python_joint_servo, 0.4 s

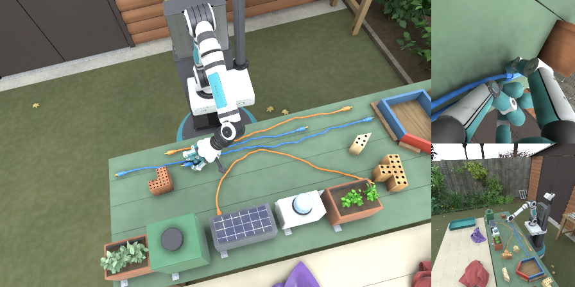R joints -7 6 119 -48 68 153, 495 -122 11, 4 -69 -72, -55 -62 56, 34, tips 0 30 96, 18 -5 147, 16 22 108, -10 15 147, 16 4 113. Torso joints 428. Base. Camera 986 -10 1028, -48 -1 -88, 16 98 -10
arm.servo_j([-0.117, 0.098, 2.079, -0.839, 1.183, 2.673])
arm.gripper.move(0.034)
arm.move_thumb(0.000, 0.030, 0.096)
arm.move_index(0.018, -0.005, 0.147)
arm.move_middle(0.016, 0.022, 0.108)
arm.move_ring(-0.010, 0.015, 0.147)
arm.move_little(0.016, 0.004, 0.113)
torso.move(0.428)
base.move(0.000, 0.000, 0.000)

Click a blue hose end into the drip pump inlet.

arm.servo_j([-0.108, 0.097, 2.081, -0.845, 1.175, 2.669])
arm.gripper.move(0.032)
arm.move_thumb(0.000, 0.028, 0.100)
arm.move_index(0.012, -0.004, 0.146)
arm.move_middle(0.016, 0.022, 0.109)
arm.move_ring(-0.007, 0.010, 0.146)
arm.move_little(0.019, 0.006, 0.107)
